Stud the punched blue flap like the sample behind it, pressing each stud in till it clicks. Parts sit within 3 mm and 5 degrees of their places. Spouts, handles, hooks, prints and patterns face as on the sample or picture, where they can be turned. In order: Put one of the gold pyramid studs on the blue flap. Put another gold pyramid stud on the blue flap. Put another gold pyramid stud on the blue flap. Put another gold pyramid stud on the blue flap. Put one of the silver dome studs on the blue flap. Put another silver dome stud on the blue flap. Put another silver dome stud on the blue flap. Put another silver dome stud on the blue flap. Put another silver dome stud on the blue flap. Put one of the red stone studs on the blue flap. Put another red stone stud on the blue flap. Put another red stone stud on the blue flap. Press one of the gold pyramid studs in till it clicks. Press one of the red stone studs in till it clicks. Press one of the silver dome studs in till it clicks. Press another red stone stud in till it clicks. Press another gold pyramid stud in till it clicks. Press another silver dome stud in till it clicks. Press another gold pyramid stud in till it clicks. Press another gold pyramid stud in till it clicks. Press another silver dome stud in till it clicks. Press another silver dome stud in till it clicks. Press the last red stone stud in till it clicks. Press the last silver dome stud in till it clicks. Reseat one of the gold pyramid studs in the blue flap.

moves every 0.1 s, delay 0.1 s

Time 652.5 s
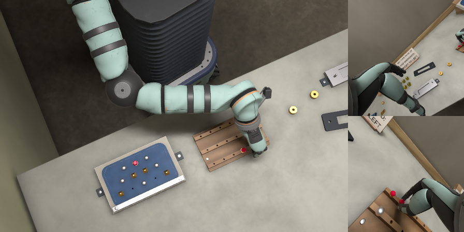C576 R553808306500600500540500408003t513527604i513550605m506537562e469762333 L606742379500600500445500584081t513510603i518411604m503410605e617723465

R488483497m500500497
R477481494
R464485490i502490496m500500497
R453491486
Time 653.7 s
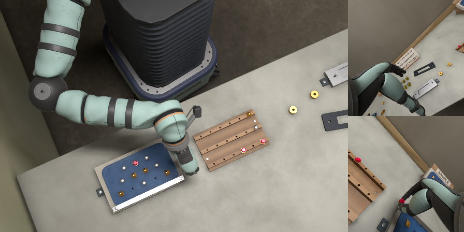C576 R506799290500600500540500408003t513528604i514549605m506538553e423753328 L606741379500600500445500584081t513510603i518411604m503410605e617723465

R459504488
R468506491
R481507495
R492507498
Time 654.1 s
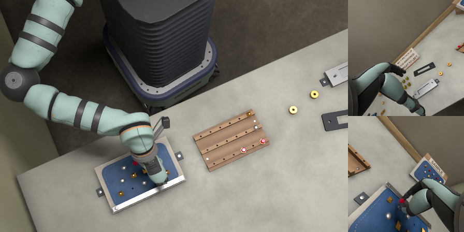C576 R488802284500600500540500408003t513528604i514549605m506538553e409748333 L606741379500600500445500584081t513510603i518411604m503410605e617723465

R498505500
hold
R500499501
hold
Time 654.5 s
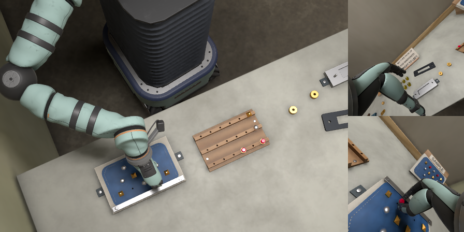C576 R486804283500600500540500408003t513528604i514549605m506538553e408749333 L606741379500600500445500584081t513510603i518411604m503410605e617723465

hold
hold
R500499501
R501499501
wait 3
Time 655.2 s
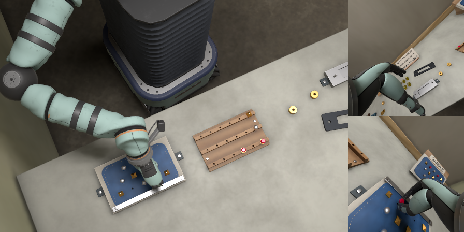C576 R486804283500600500540500408003t513528604i514549605m506538553e408749333 L606741379500600500445500584081t513510603i518411604m503410605e617723465

R499499501
R499501501
R499502501
R500503501
R500503501
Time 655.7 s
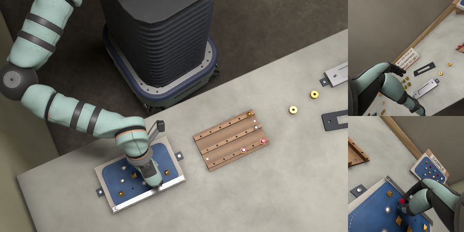C576 R486806283500600500540500408003t513528604i514549605m506538553e408750333 L606741379500600500445500584081t513510603i518411604m503410605e617723465

hold
R499500501
hold
hold
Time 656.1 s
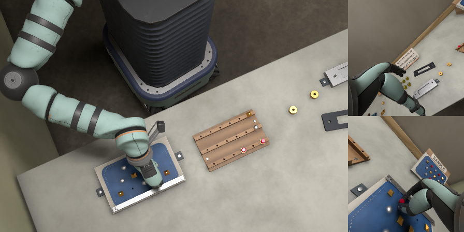C576 R486807283500600500540500408003t513528604i514549605m506538553e408751333 L606741379500600500445500584081t513510603i518411604m503410605e617723465

hold
Rt501505499i501495499
Rt501500500i500499500
R500498501t500499500i500501500
Rt500498500i500501500
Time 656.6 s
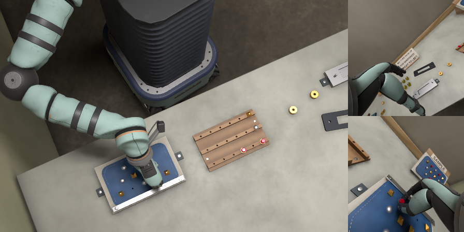C576 R486807283500600500540500408004t513527604i514551606m506538553e408751333 L606741379500600500445500584081t513510603i518411604m503410605e617723465

Rt500498500i500502500
Rt500498500i500502500
Ri500502500
Ri500502500m500499504
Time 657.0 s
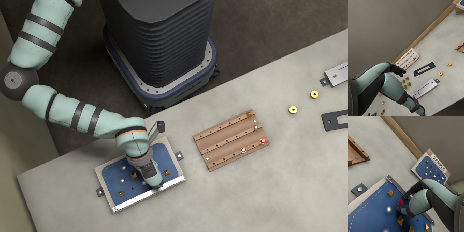C576 R486807283500600500540500408008t513525604i514553605m506538553e408751333 L606741379500600500445500584081t513510603i518411604m503410605e617723465

Rt499499500i499502500m500500505
Rt500499500m500500505
Rm500501503
Rt500499500m500500502
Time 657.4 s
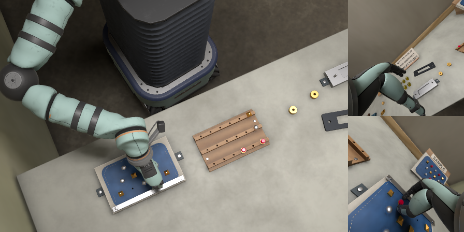C576 R486807283500600500540500408010t513524604i513555606m506538558e408751333 L606741379500600500445500584081t513510603i518411604m503410605e617723465

R499497501m499500502
R499496501
R500493501m500500502
R502488502
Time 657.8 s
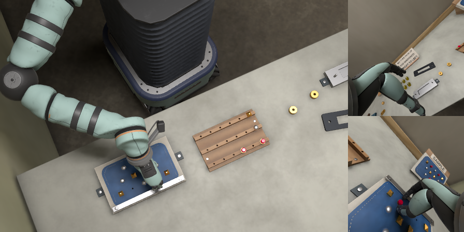C576 R486806283500600500540500408010t513524604i513555606m505538560e408750333 L606741379500600500445500584081t513510603i518411604m503410605e617723465

R509486504
R520486507m500500501
R533489511
R543492514m500499501
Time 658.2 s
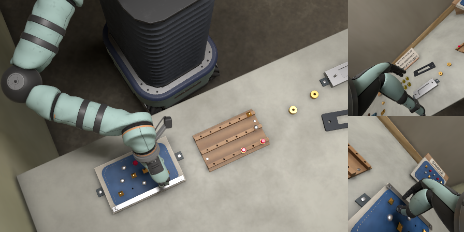C576 R492801285500600500540500408010t513523604i513555606m506537561e411749332 L605741379500600500445500584081t513510603i518411604m503410605e617723465

R549494516
R550496516
R549498516
R549498516
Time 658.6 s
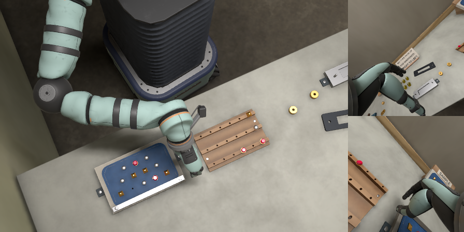C576 R514799292499600500540500408010t513523604i513555606m506537562e428754327 L606741379500600500445500584081t513510603i518411604m503410605e617723465

R549499516
R549500516e549503501
R545502515
R537504512
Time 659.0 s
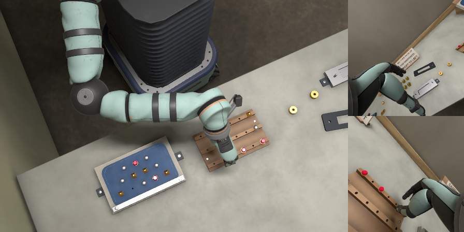C576 R536800299499600500540501408010t513523604i513555606m506537562e449757327 L606741379500600500445500584081t513510603i518411604m503410605e617723465

R527505509
R516505506
R507504503
R501502502
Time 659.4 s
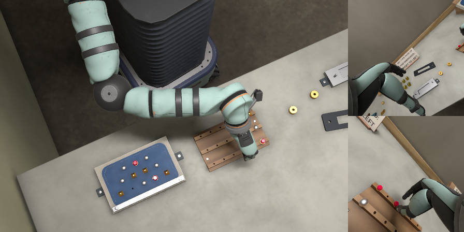C576 R547803303499600500540500408010t513523604i513555606m506537562e462759329 L606742379500600500445500584081t513510603i518411604m503410605e617723465

R499500501
hold
R499499500
hold
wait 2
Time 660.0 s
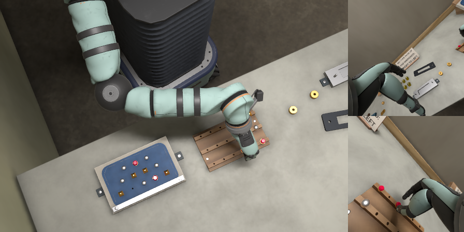C576 R547804303500600500540500408010t513523604i513555606m506537562e462759330 L606742379500600500445500584081t513510603i518411604m503410605e617723465

R498498501
R497498500
hold
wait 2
R499502501
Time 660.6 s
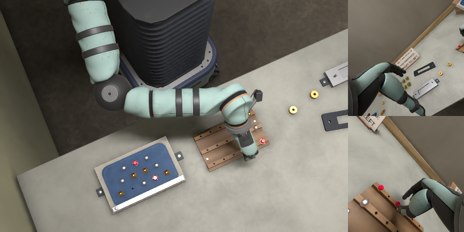C576 R547804302500600500540500408010t513523604i513555606m506537562e462759330 L606741379500600500445500584081t513510603i518411604m503410605e617723465

R499506501
R499508501
R498507501t500502501i500496500
R498504501t500504500i500494500
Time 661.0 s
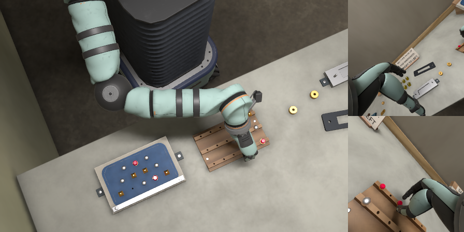C576 R547806303500600500540500408010t513523604i513555606m506537562e462761330 L606741379500600500445500584081t513510603i518411604m503410605e617723465

R499501501t500505500i501494500
Rt500505500i501494500
Rt500501499i500497499
Rt501505499i501494498m500500499
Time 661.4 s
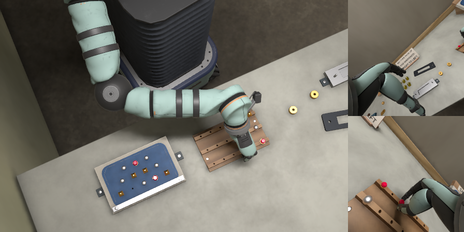C576 R547808303500600500540500408004t513527605i513550606m506537562e462761330 L606741379500600500445500584081t513510603i518411604m503410605e617723465

Rt501509497i502490496m500500497
R499493500t501511497i502489496
R497487500m500500497
R488483498t501511496i501489496m500500497
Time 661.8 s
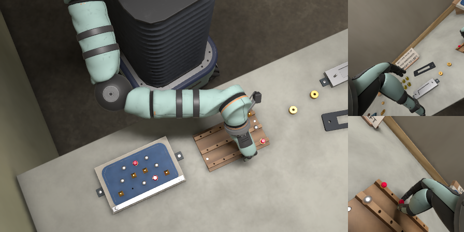C576 R547807302500600500540500408003t513527604i514549605m506537560e462761330 L606742379500600500445500584081t513510603i518411604m503410605e617723465

R478482494
R465485489m500500497
R455490486
R451494484e456492496
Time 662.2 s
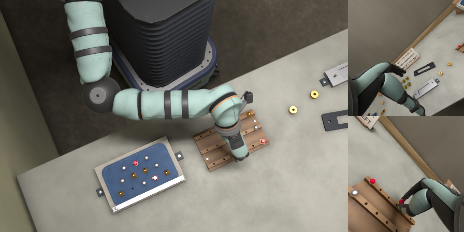C576 R538800300500600500540500408003t513527604i513549605m506537557e453758327 L606742379500600500445500584081t513510603i518411604m503410605e617723465

R451497484t501511497m500500498e456491499
R451498485
R451498485
R451498484m500501498
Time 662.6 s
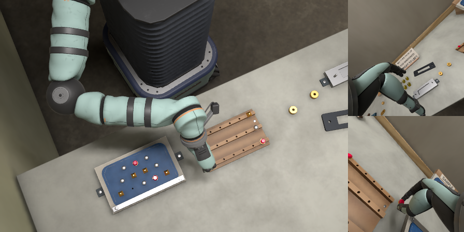C576 R517799292500600500540500408003t513527604i513549605m506537554e433755327 L606741379500600500445500584081t513510603i518411604m503410605e617723465

R451499485
R451499485
R452499485
R452500485
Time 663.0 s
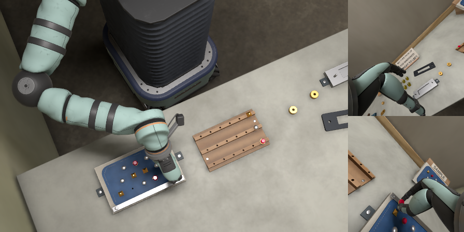C576 R495799285500600500540500408003t513527604i513549605m506538553e415750330 L606741379500600500445500584081t513510603i518411604m503410605e617723465

R453502485
R460505487
R470506491
R482507495
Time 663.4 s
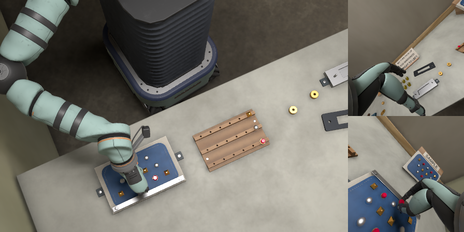C576 R476801278500600500540500408003t513527604i513549605m506538552e402744336 L606741379500600500445500584081t513510603i518411604m503410605e617723465

R492507499
R498504500
R500501501
R500500501
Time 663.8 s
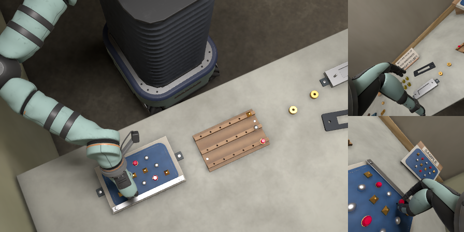C576 R471804276500600500540500408003t513527604i513549605m506538552e400744338 L606741379500600500445500584081t513510603i518411604m503410605e617723465

hold
hold
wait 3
R501498502
hold
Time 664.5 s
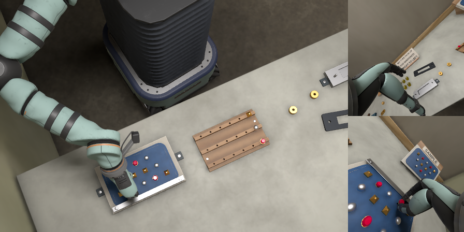C576 R471804276500600500540500408003t513527604i513549605m506538552e400745338 L606741379500600500445500584081t513510603i518411604m503410605e617723465

hold
hold
R500500500
R500501500
R500502500
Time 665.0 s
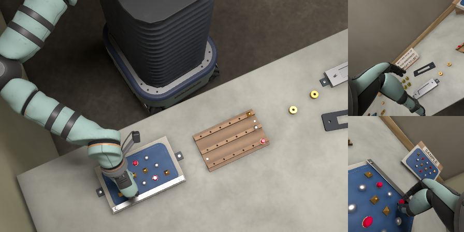C576 R471805276500600500540500408003t513527604i513549605m506538552e400745337 L606741379500600500445500584081t513510603i518411604m503410605e617723465

R499502501
R499502501
R500501501
hold
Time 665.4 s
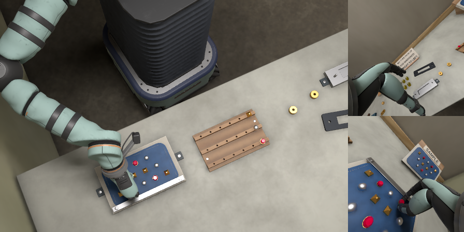C576 R471806276500600500540500408003t513527604i513549605m506538552e400746337 L606741379500600500445500584081t513510603i518411604m503410605e617723465

hold
hold
Rt501506499i501495499
Rt500501500i500499500
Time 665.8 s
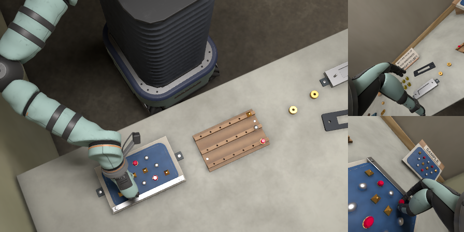C576 R471807276500600500540500408003t513527604i513549605m506538552e401746337 L606741379500600500445500584081t513510603i518411604m503410605e617723465

Rt500499500i500501500
Rt500498500i500501500
Rt500498499i500502499
Rt500497500i500503500
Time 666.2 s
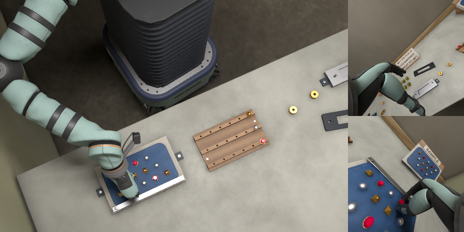C576 R471807276500600500540500408006t513525605i513550606m506538552e401746337 L606741379500600500445500584081t513510603i518411604m503410605e617723465

Rt500497500
Rt500499500i499504500m500500502
Rm500499506
Ri500502500m500499504
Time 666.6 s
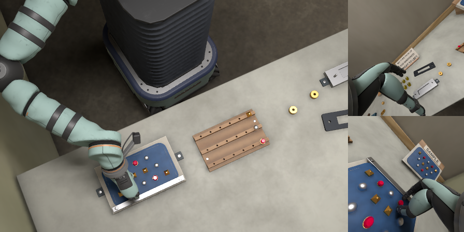C576 R471807276500600500540500408010t513523604i513554606m506538553e401746337 L606741379500600500445500584081t513510603i518411604m503410605e617723465

Rm500499506
hold
R499497501m499500504
R499496501
